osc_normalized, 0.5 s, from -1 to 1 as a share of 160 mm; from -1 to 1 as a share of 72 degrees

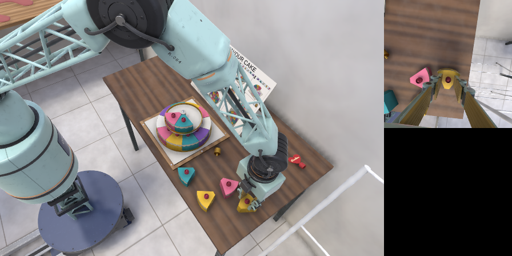R 627 -632 72, 0 0 -100, -2 -100 0, 38. Base. Camera 265 -797 971, 33 49 -80, 83 -56 0

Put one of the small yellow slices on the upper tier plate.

[0.001, -0.001, -0.002, 0.000, 0.000, 0.000, 0.86, 0.000, 0.000, 0.000]
